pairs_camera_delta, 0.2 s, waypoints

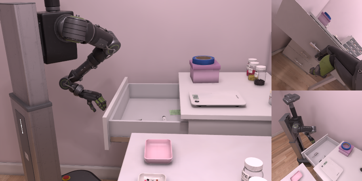R -192 92 1532, 31 91 28, 94 -26 -21, 40, tips 16 21 113, 25 78 114, 7 78 114, -12 79 111, -28 79 98. Camera 605, -3 -95 -32

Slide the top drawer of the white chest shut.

position x=+50 y=+2 z=-10 rotation rx=-0.3 ry=-0.4 rz=+0.2 grip=+1 thumb thumb_x=+0 thumb_y=+0 thumb_z=+0 middle middle_x=+0 middle_y=+1 middle_z=+0 ring ring_x=+0 ring_y=+0 ring_z=+0 little little_x=+0 little_y=-1 little_z=+0
